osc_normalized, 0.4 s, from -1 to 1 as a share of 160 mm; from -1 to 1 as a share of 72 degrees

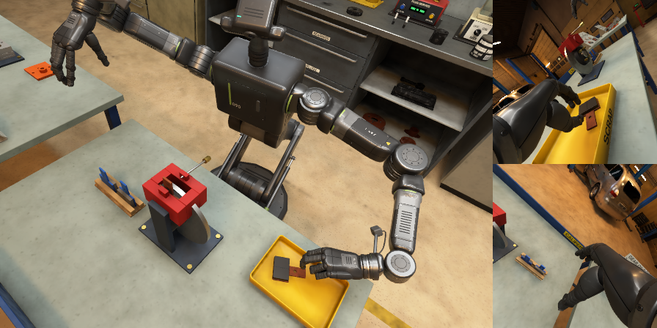R 475 -299 394, 0 0 -100, 100 0 0, 96, tips 15 -12 123, 21 106 124, 4 106 125, -13 107 122, -28 104 102. L 483 424 67, 20 -50 -84, -32 78 -54, 21, tips 15 -29 125, 24 -64 126, 6 -65 125, -10 -41 66, -22 -39 59. Base. Camera 882 351 828, -62 -25 -74, -48 87 10

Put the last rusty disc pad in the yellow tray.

[0.002, 0.002, 0.000, 0.000, 0.000, 0.000, -1.00, 0.000, 0.000, 0.000, 0.000, 0.000, 0.000, 0.000, 0.000, 0.000, 0.000, 0.000, 0.000, 0.000, 0.000, 0.000, 0.001, -0.002, 0.155, 0.046, 0.017, 0.000, 0.57, 0.000, 0.000, 0.000, 0.000, 0.000, 0.000, 0.000, 0.000, 0.000, 0.000, 0.000, 0.000, 0.000, 0.000, 0.000, 0.000, 0.000, 0.000]
